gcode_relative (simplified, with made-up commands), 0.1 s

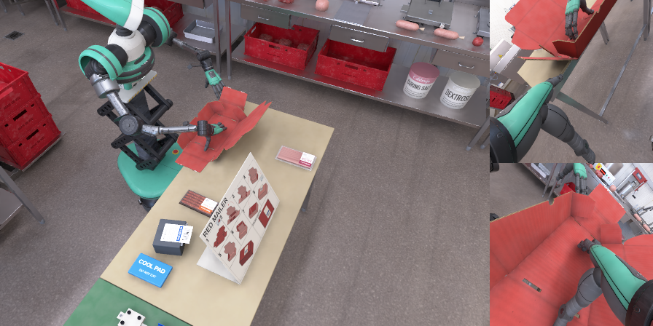R 537 -83 797, 0 3 -100, -6 100 3, 96, tips 14 -37 105, 21 130 107, 4 130 108, -13 131 105, -31 124 85. L 361 251 803, 5 -3 -100, -85 53 -5, 96, tips 21 30 115, 27 -143 98, 5 -152 103, -18 -144 99, -38 -123 85. Base. Camera 1221 -1162 2119, -27 59 -77, 90 43 1

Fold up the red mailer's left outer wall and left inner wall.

T1 G91 G1 X-1.1 Y-8.9 Z15.9 A0.0 B0.0 C-1.0 S96.0
T2 G91 G1 X-6.4 Y-6.4 Z21.1 A0.0 B0.1 C-1.4 S96.0
T2 M100 (index) -0.3 5.7 3.3
T2 M100 (ring) -0.8 3.9 0.0
T2 M100 (little) 1.4 5.0 5.0
